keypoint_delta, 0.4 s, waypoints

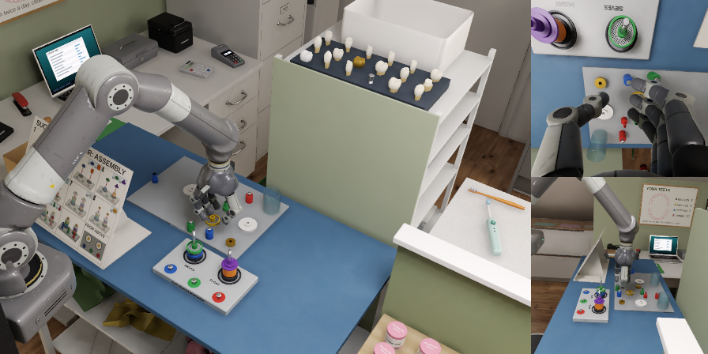R -88 1163 1259, -3 100 1, -83 -3 56, 34, tips 0 -30 176, 30 27 178, 0 28 178, -30 27 178. Base. Camera 1274, 3 63 78, 100 -4 0

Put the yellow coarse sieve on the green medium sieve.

R475531578510499496502502501t500499500i500500500m500501500r500500500 B500500500
